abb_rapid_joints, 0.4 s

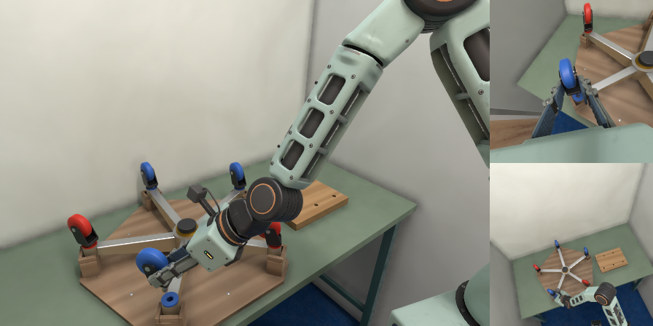R joints -23 33 39 129 30 -27 139, 338 480 180, 39 61 -69, 84 -54 -1, 33. Torso joints 358. Base. Camera -143 488 647, 84 -29 -46, -32 -95 1
MoveAbsJ [-23.3,32.8,38.5,129.1,29.7,-26.9,138.9], vmax, fine, tool0;
g_MoveTo 33.1;
Set_torso [358.0];
Set_base [0.0,0.0,0.0];

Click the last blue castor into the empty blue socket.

MoveAbsJ [-22.3,33.8,39.1,129.8,28.2,-28.1,139.5], vmax, fine, tool0;
g_MoveTo 0.5;
